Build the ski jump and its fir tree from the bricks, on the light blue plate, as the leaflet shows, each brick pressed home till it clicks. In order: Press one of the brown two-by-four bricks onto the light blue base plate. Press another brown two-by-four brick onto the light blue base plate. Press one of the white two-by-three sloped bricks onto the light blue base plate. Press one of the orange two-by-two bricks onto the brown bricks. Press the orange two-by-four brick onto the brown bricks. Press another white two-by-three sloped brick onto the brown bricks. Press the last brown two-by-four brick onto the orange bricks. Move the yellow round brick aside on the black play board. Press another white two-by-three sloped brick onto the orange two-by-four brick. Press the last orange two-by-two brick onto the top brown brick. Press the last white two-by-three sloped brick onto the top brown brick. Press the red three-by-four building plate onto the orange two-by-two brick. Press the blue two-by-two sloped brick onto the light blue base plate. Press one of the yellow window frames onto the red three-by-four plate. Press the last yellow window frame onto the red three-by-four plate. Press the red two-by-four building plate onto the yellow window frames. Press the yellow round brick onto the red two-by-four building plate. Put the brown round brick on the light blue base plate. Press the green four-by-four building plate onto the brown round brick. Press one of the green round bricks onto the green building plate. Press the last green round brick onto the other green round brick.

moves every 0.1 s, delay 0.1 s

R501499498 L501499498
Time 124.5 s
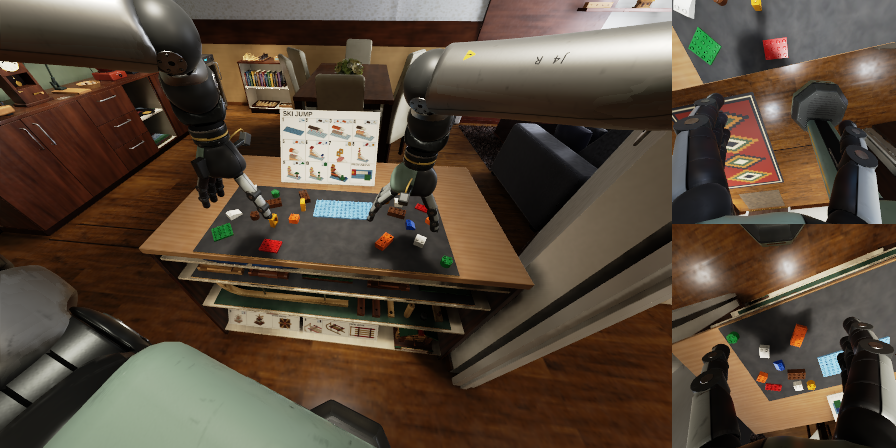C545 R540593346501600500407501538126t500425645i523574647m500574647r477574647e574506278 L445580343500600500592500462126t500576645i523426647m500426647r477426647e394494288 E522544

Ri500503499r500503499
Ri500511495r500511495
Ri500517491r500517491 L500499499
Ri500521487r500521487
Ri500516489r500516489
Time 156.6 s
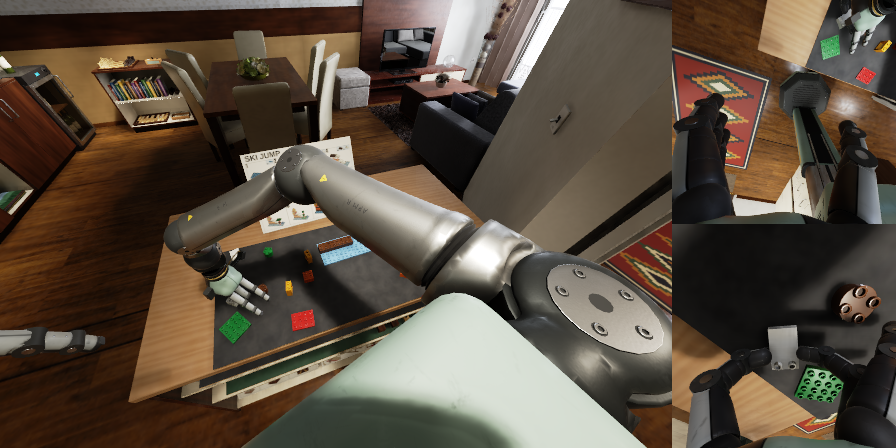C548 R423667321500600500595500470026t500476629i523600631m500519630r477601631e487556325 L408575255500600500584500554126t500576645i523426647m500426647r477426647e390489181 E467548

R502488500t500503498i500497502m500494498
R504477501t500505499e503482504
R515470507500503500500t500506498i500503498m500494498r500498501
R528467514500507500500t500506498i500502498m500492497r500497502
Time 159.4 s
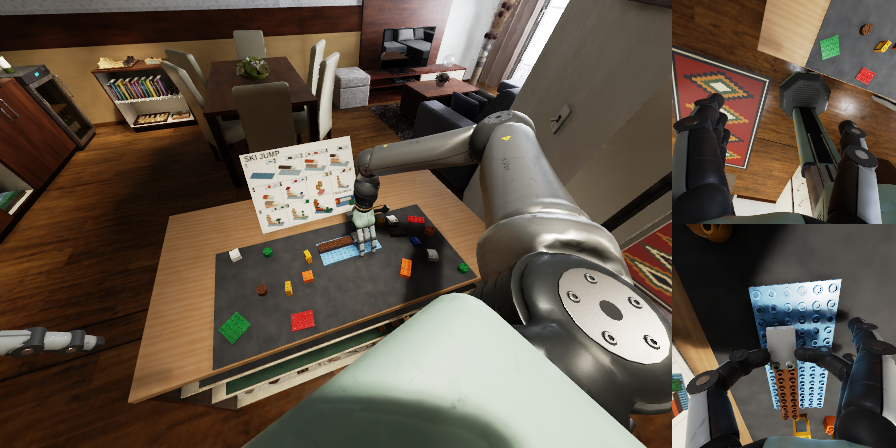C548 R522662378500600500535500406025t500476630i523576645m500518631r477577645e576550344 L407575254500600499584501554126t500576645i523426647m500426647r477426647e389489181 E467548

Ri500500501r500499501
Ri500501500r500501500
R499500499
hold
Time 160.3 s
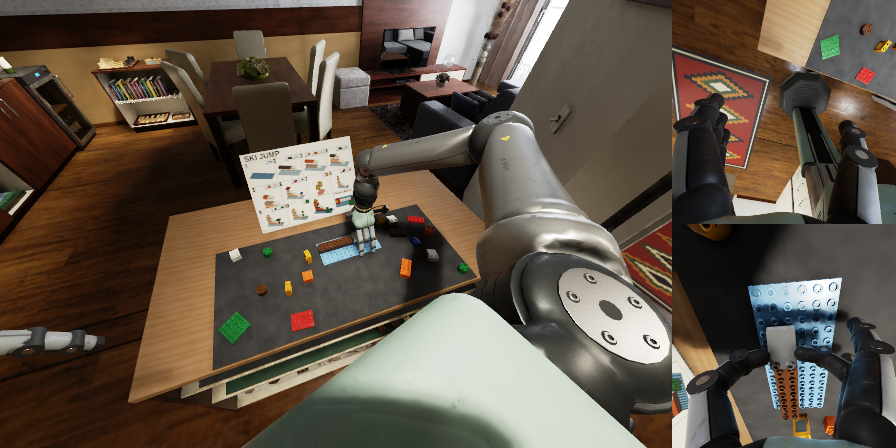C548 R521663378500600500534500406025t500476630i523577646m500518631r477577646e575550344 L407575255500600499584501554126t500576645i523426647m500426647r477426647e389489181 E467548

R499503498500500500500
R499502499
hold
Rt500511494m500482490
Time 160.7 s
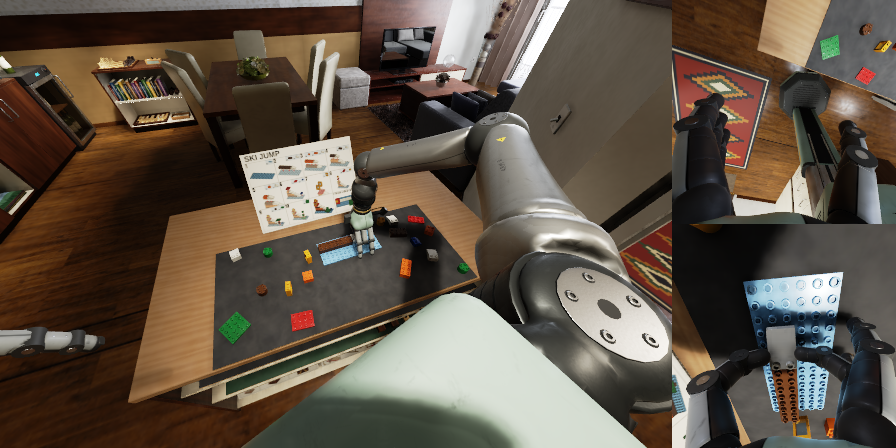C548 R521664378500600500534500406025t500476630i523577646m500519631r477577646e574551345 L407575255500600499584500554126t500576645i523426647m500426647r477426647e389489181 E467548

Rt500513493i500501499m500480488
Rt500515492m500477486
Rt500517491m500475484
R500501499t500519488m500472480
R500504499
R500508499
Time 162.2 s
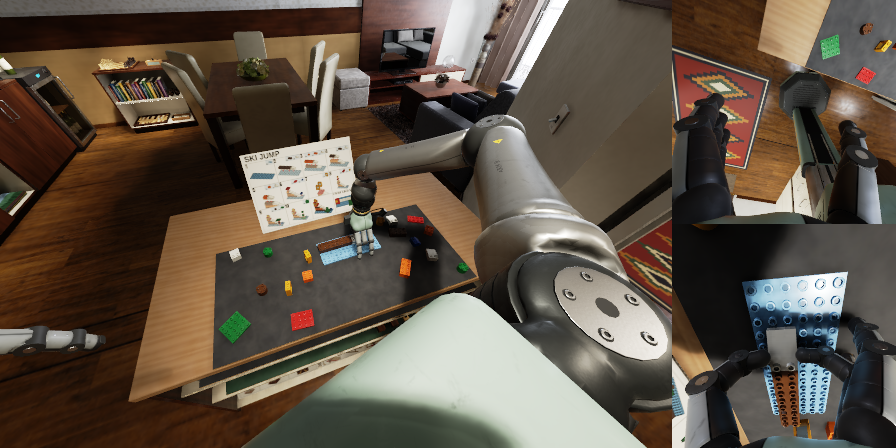C548 R521666379500600501534501406025t500476628i523578645m500519629r477577646e573552345 L407576255500600500584500554126t500576645i523426647m500426647r477426647e389489182 E467548

R500500498t500505498m500491497
Rt500500499m500499500
Rt500499500m500501500
hold
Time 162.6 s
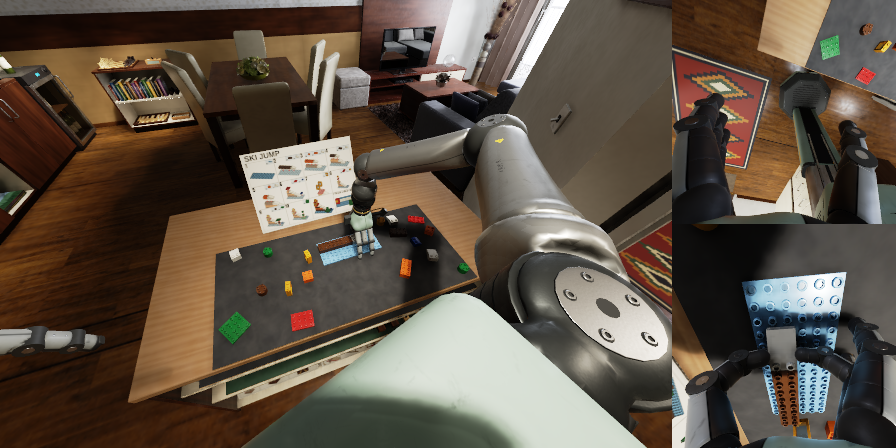C548 R521665378500600500534500406026t500476628i523578645m500519630r477577646e574552345 L407575255500600499584501554126t500576645i523426647m500426647r477426647e389489181 E467548

Rt500498500m500502500
Rt500496500i500502499m500504500r500502499
Rt500493501i500509495m500507501r500510495
Rt500495501i500513493r500514492
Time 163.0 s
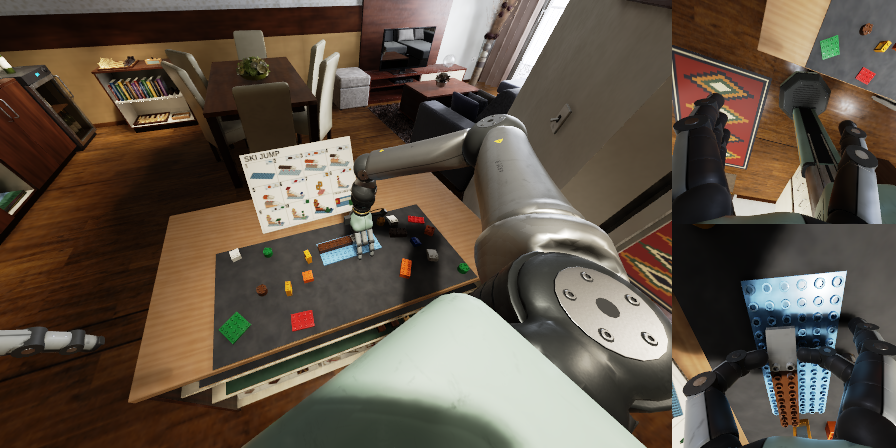C548 R521666377500600500534500406033t500472628i523580643m500523630r477580644e574552344 L407575255500600499584501554126t500576645i523426647m500426647r477426647e389489181 E467548

Rt500498500i500518489r500517490
Rt500501500i500514491r500513491
Ri500511492r500511492
R500498499t500500501m500501500r500505496
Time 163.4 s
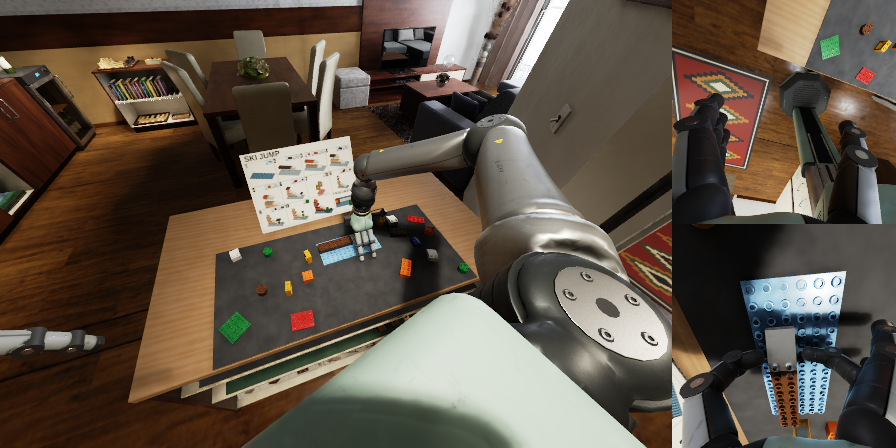C548 R521666377500600500534500406038t500471628i523598632m500527631r477597634e574552345 L407575254500600499584501554126t500576645i523426647m500426647r477426647e389489181 E467548

R499489498500501500500t500497500i500504497m500503500
R496479496500504500500m500503500r500504497
R487477488500514500500t500498500
R477478478500525500500
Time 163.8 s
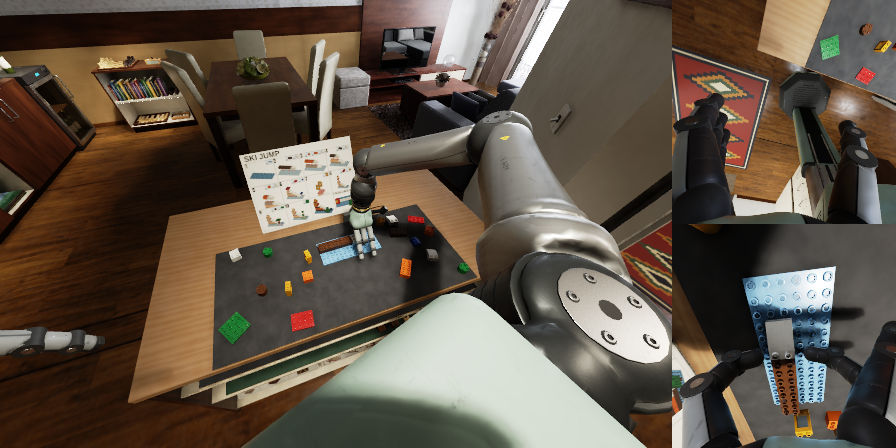C548 R517658374500600500520500402043t500469629i523603629m500529631r477601631e575549344 L407575254500600499584501554126t500576645i523426647m500426647r477426647e389489181 E467548

R471482472499531500500r500502498
R468485470499534500500e483497505
R467489470499535500500e478497506
R467491470499535500500
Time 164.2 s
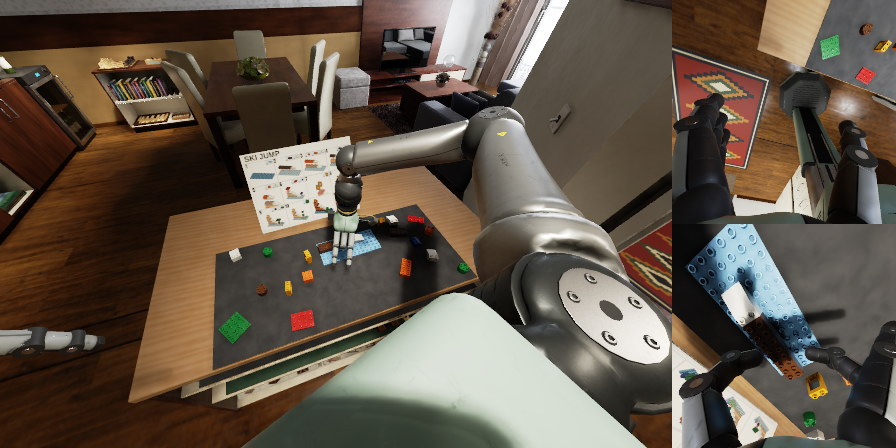C548 R504653363500600501475501403044t500468629i523602629m500530631r477601631e569548346 L407575255500600499584501554126t500576645i523426647m500426647r477426647e389489181 E467548

R468494469499536500500
R468496469499536500500r500503497
R468498470499536500500
R468500471499535500500
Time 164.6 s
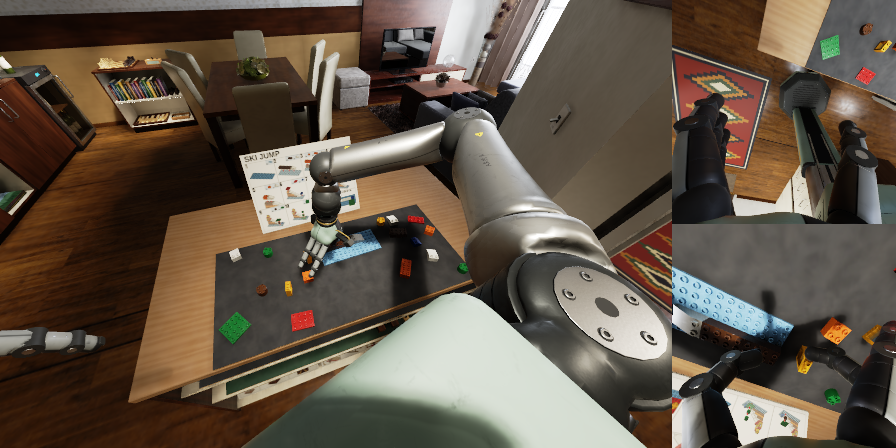C548 R488651349500600501424500435044t500468629i523602629m500530631r477601631e558551348 L407576255500600499584501554126t500576645i523426647m500426647r477426647e389489181 E467548

R469504472499533500500e466503503
R474508475499529500500e467499502
R481512482499522500500e475504500
R488515488500514501500e483509500
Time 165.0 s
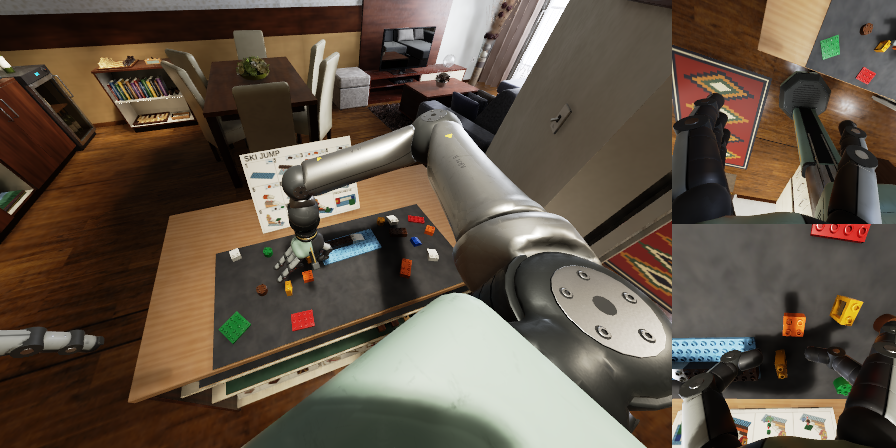C548 R478655340500600500405500468044t500468629i523602629m500530631r477601631e545552349 L407575255500600499584500554126t500576645i523426647m500426647r477426647e390489181 E467548

R496511494500507501500
hold
hold
hold
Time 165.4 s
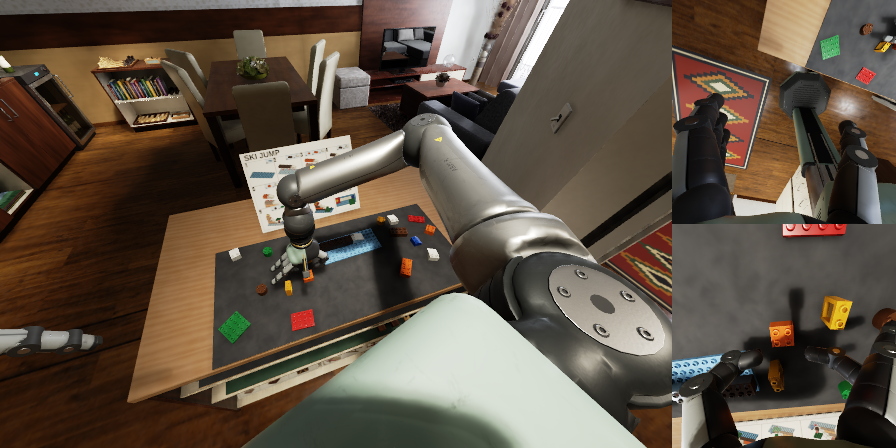C548 R477656339500600500404500471044t500468629i523602629m500530631r477601631e543553349 L407574254500600499584500554126t500576645i523426647m500426647r477426647e390489181 E467548

hold
hold
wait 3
R502505500
R502510500500499499500
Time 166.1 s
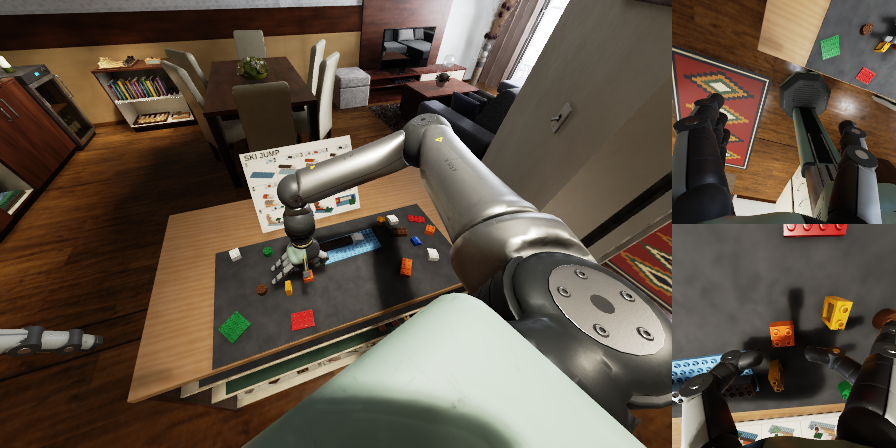C548 R477657339500600500404500471044t500468629i523602629m500530631r477601631e544554349 L407575254500600499584500554126t500576645i523426647m500426647r477426647e390489181 E467548

R501515499
R500517499t500503500m500498500r500502498
R500514500t500507500m500495500
R501510500t500510500m500491500
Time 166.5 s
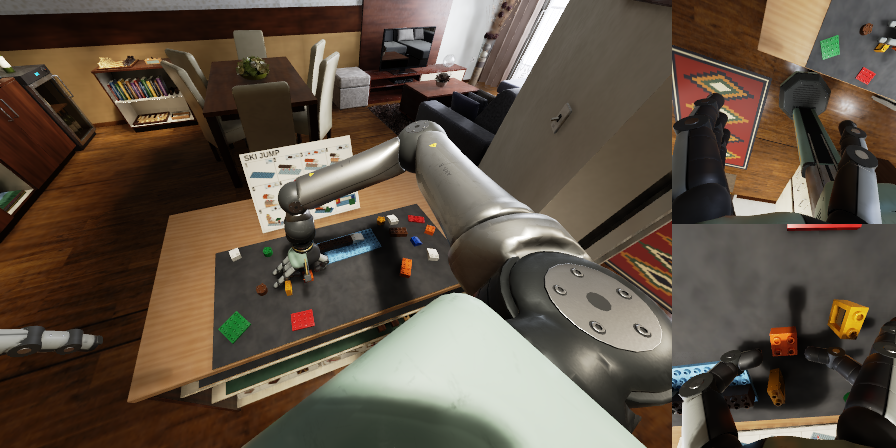C548 R477663339501600500404501470042t500469629i523602629m500529631r477600631e542558349 L407575255500600499584500554126t500576645i523426647m500426647r477426647e390489181 E467548

Rt500511500m500489500
Rt500510500m500489500
R500499499m500495500
Rt500498498i500499501m500494497r500502498
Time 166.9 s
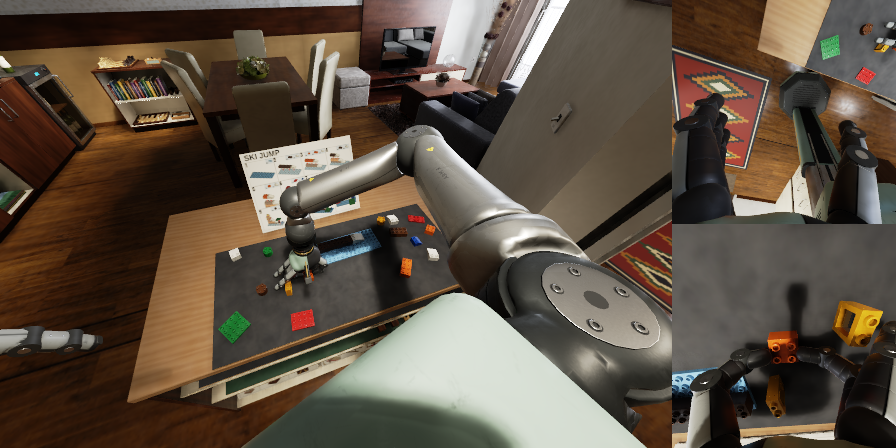C548 R477665339501600500404501470026t500478630i523602629m500521632r477600632e542558349 L407575254500600499584500554126t500576645i523426647m500426647r477426647e390489181 E467548

R500501499i500498502r500501499
R500499499t500501497m500492496r500500499
R501489499t500503498i500498502m500494498
R501476499t500505498r500501499
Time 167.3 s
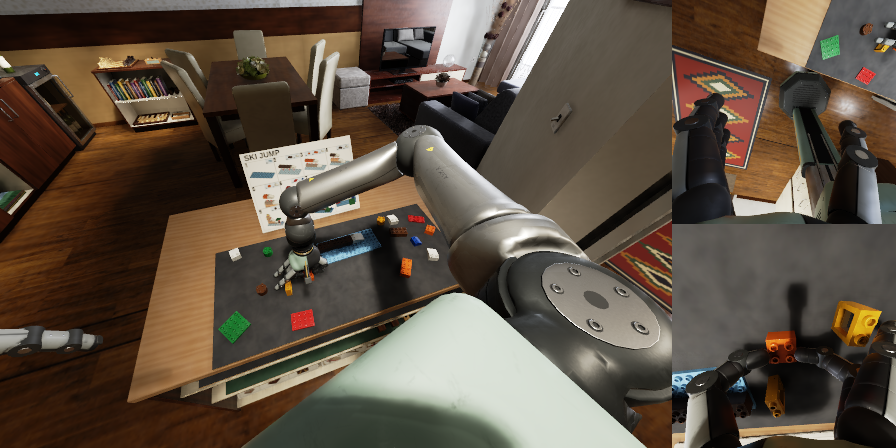C548 R477665339501600500404501470025t500475629i523601631m500518630r477598634e542557349 L407575255500600499584500554126t500576645i523426647m500426647r477426647e390489181 E467548

R502464499i500498501m500494498r500502499
R503459502t500506498i500498501m500492497
R509467519500499500500i500498501m500491496r500501499e512477500
R515479538500498500500t500507497i500495503m500490496e517477500
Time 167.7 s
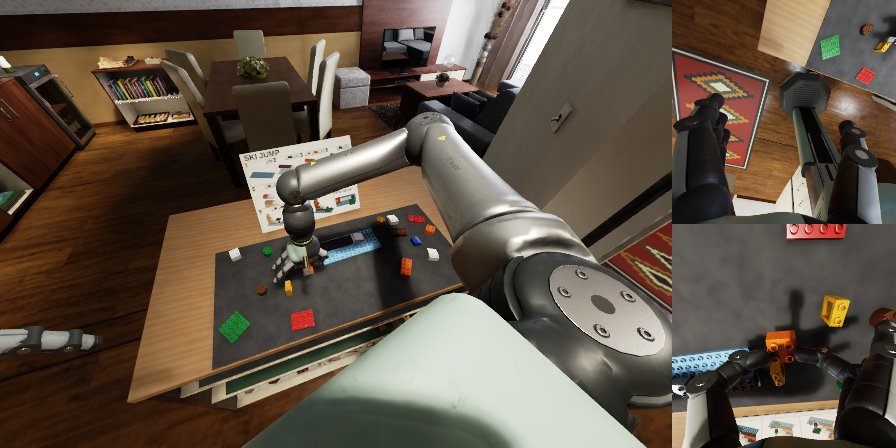C548 R478650340500600500405500470025t500476629i523598633m500519631r477598633e547549349 L407575254500600499584500554126t500576645i523426647m500426647r477426647e390488181 E467548

R520491549500497500500m500489495r500498502e516482499
R521499551500497500500t500508497i500497503m500488495r500497502e513491499
R517510540500498500500e507502500
R513519529t500509496i500497502m500487494
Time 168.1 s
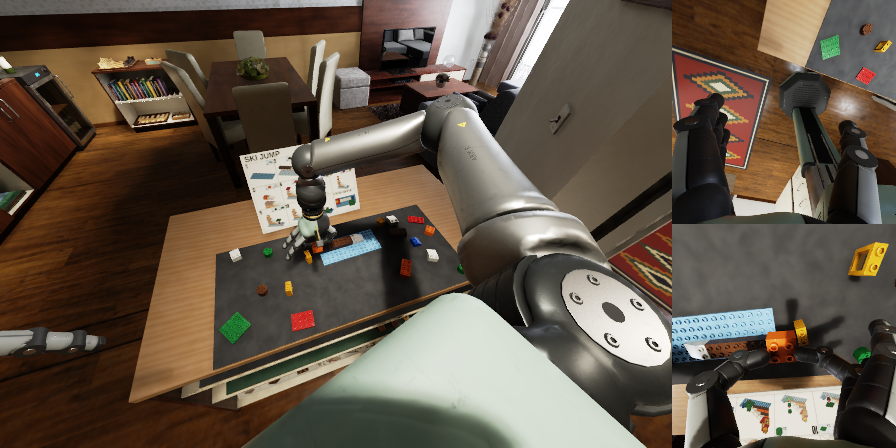C548 R486648361500600500406500467025t500476629i523594636m500519631r477595635e552545348 L407576255500600499584500554126t500576645i523426647m500426647r477426647e389489181 E467548

R506523514501499500500i500497502m500486492r500497502
R502522504t500510495m500485492r500496503
R500513499i500498501m500484492r500495503
Re499507500
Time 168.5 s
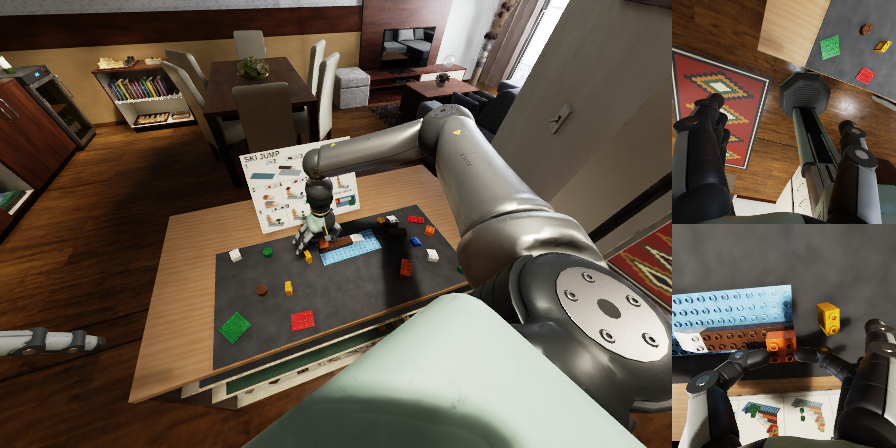C548 R489658366501600500406500465025t500476629i523591638m500519631r477591638e551550349 L407576254500600499584500554126t500576645i523426647m500426647r477426647e390489181 E467548

Rt500511494i500497502m500483490
Rt500512494m500482490r500498501
hold
Rt500513493i500498501m500480489r500498501
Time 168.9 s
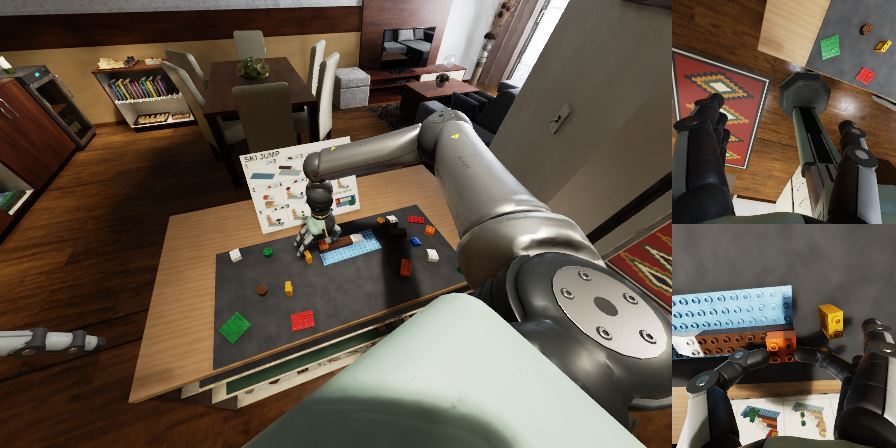C548 R488658367500600500406500465025t500476630i523588640m500518631r477587640e552551349 L407576254500600499584500554126t500576645i523426647m500426647r477426647e389489181 E467548

R501500499
R501502499500499500500t500514493i500497501m500479488r500498501
R501503499
R500502500t500515492i500498501m500478487r500498502
Rm500477486r500497502
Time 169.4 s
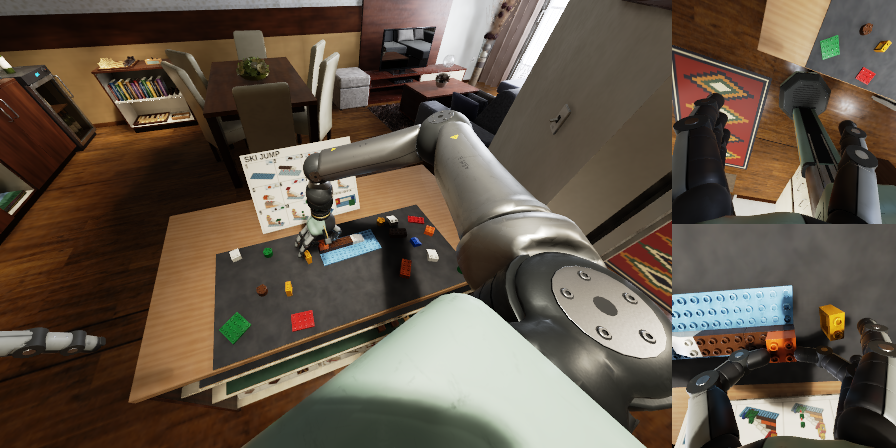C548 R489659367500600500407500464025t500476630i523585641m500518631r477586641e551552349 L407576254500600499584500554126t500576645i523426647m500426647r477426647e389489181 E467548

Rt500516491i500498501m500476485
hold
Rt500517490i500498502m500475484r500498501
hold
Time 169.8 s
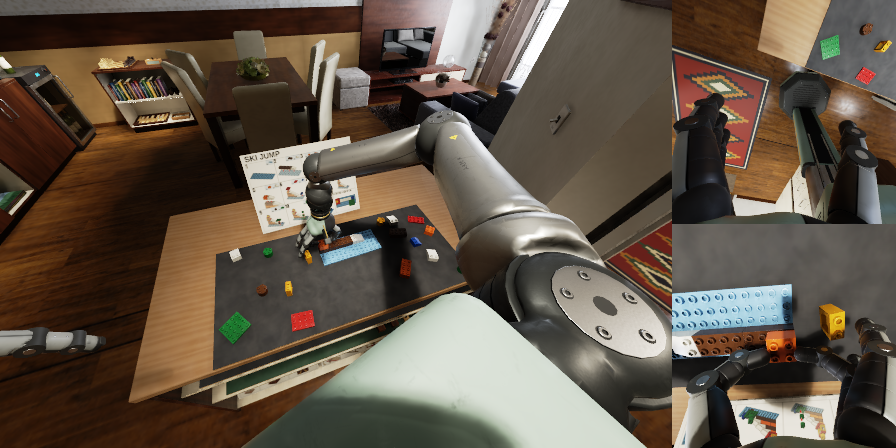C548 R488659367501600500407501465025t500476630i523583642m500518631r477583642e551552349 L407576255500600499584500554126t500576645i523426647m500426647r477426647e389489181 E467548

R501501499t500518490i500497502m500474483r500497501
R501504499
R501507499t500519489i500499500m500473482r500498501
R500509499i500498500m500472481r500498501
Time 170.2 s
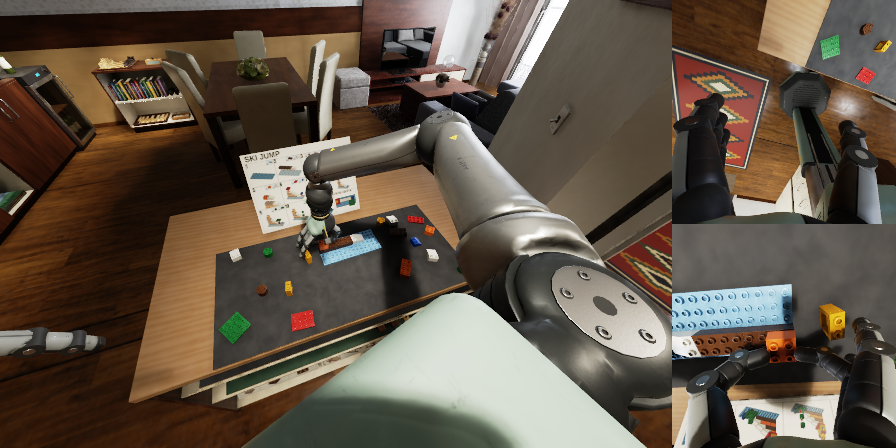C548 R488660367500600500406500465025t500476630i523581644m500518631r477580644e551552349 L407576255500600500584500554126t500576645i523426647m500426647r477426647e389489181 E467548

R500510499
Ri500498501r500498501
R501509500
hold
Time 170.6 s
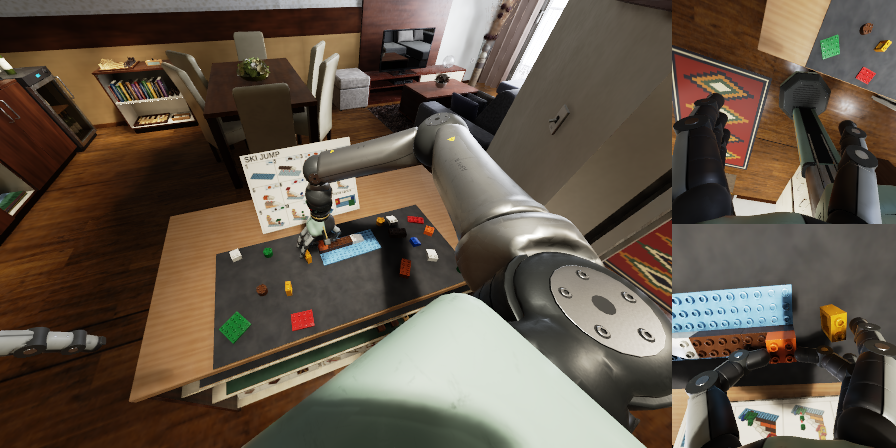C548 R488660368500600501406501465025t500476629i523579644m500519630r477578645e550553350 L407576255500600500584500554126t500576645i523426647m500426647r477426647e389489182 E467548

hold
R501504500
R501501499t500515493m500477487
R501500499t500505498m500491497
Rt500500499m500499500
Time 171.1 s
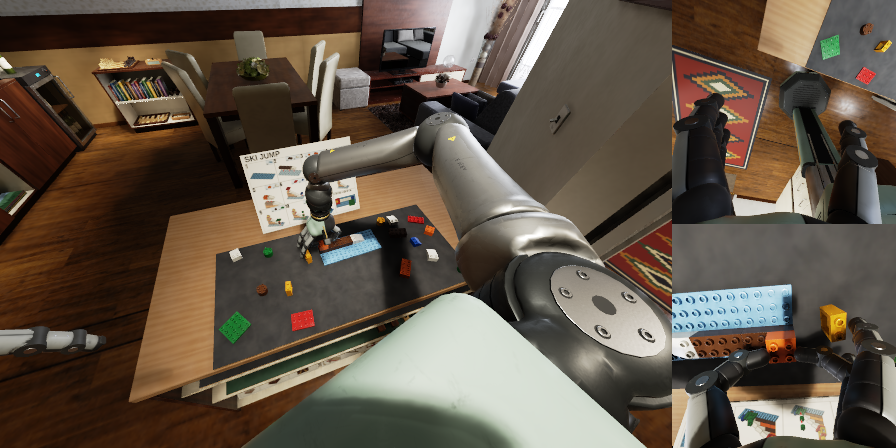C548 R488660367501600500406501465025t500476629i523578645m500518631r477578645e551552349 L407576255500600499584500554126t500576645i523426647m500426647r477426647e389489181 E467548

Rt500499500m500501500
hold
Rt500498500m500502500
Rt500496500m500504500
Rt500493500i500508496m500509500r500508496
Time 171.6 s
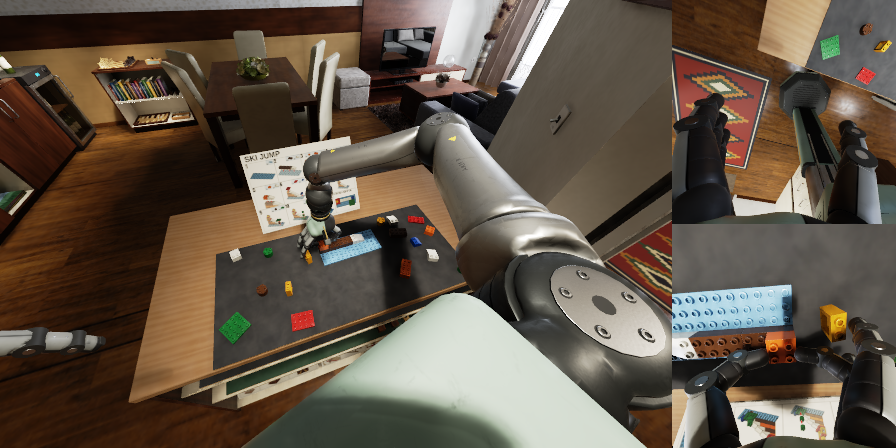C548 R488660367500600500407501465027t500474629i523578645m500520631r477578645e551553349 L407576254500600499584500554126t500576645i523426647m500426647r477426647e389489181 E467548

Rt500496500i500515491r500516491
Rt500499500i500516490m500505500r500517490
Ri500515490m500501500r500515490
Ri500511492r500510492
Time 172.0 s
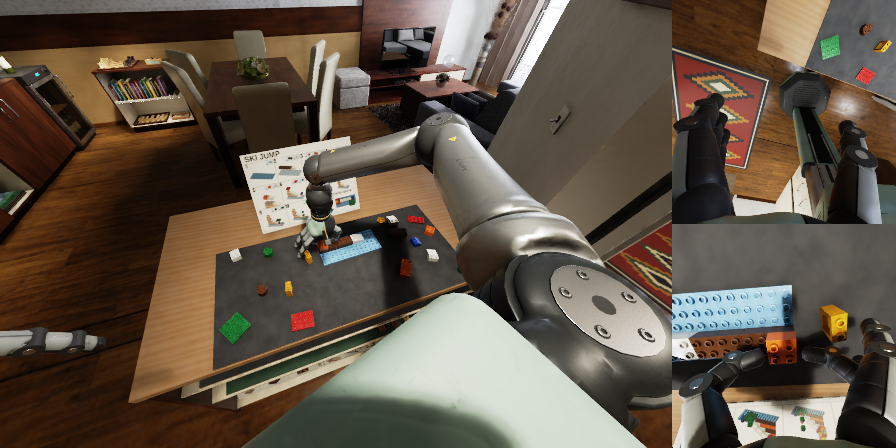C548 R488660367500600500407501465039t500471629i523595635m500527631r477596635e551553349 L407576254500600499584500554126t500576645i523426647m500426647r477426647e389489181 E467548

R501498500m500501500r500506495
R501489499t500498500i500504497m500503500r500504497
R504479498500501501500
R518475494500505501500
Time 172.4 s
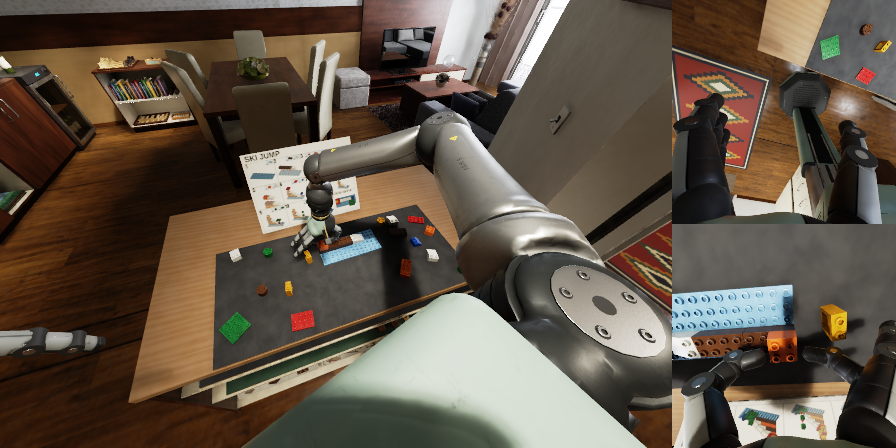C548 R489656366500600500406500465042t500470629i523602629m500529631r477603629e554550349 L407576254500600499584500554126t500576645i523426647m500426647r477426647e390489181 E467548

R534476489500509500500
R548483485500512500500
R555490483499514500500e553496486
R557496482499515500500e552499482
